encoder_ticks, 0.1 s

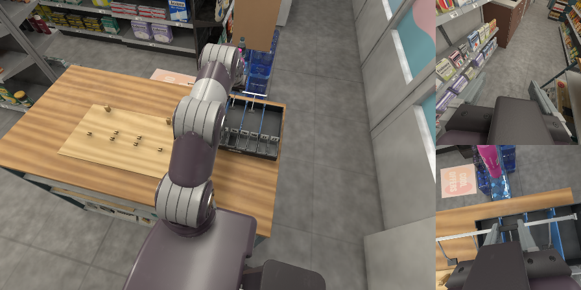R joints 89 54 19 63 0 14 0, 67 -803 1015, 0 -49 -87, -100 -1 0, 40. L joints 64 -11 46 128 -62 -51 17, 337 410 1183, 85 18 -50, 21 -98 0, 94. Torso joints 853. Base. Head -75 58. Camera -42 -69 1714, 14 -51 -85, -97 -26 0
3065,2665,2262,2767,2044,2210,2050,40,2780,1920,2575,3500,1340,1471,2247,94,853,0,0,2048,1193,2710

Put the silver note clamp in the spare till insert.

3132,2676,2258,2745,2162,2227,1878,30,2780,1920,2576,3500,1341,1471,2246,94,853,0,0,2048,1193,2710
